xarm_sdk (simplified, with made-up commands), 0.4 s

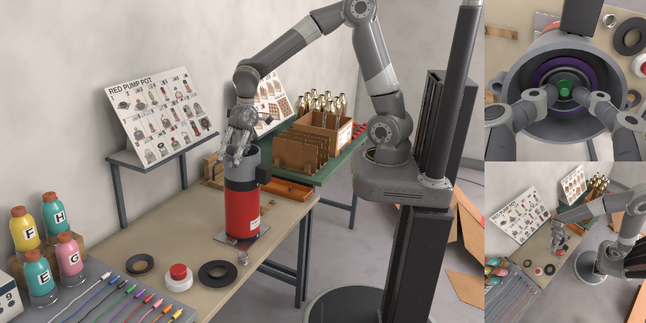R 551 24 351, 7 4 -100, 23 97 5, 16, tips 0 -21 175, 30 115 164, 0 19 179, -30 116 164. Base. Camera 287 1308 930, 18 -89 -42, -98 -20 -1
arm.set_servo_cartesian([551.1, 24.0, 350.5, 177.0, 3.3, 166.7])
arm.set_gripper_position(92)
arm.move_thumb(0.0, -20.9, 175.4)
arm.move_index(30.3, 115.4, 164.1)
arm.move_middle(0.0, 18.8, 178.6)
arm.move_ring(-30.3, 116.2, 163.6)
base.move(0.0, 0.0, 0.0)

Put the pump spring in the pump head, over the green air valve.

arm.set_servo_cartesian([549.4, 32.5, 399.8, 177.3, 3.1, 161.8])
arm.set_gripper_position(274)
arm.move_thumb(0.0, -37.5, 175.7)
arm.move_index(30.3, 122.6, 158.4)
arm.move_middle(0.0, 35.4, 178.0)
arm.move_ring(-30.3, 123.1, 158.4)
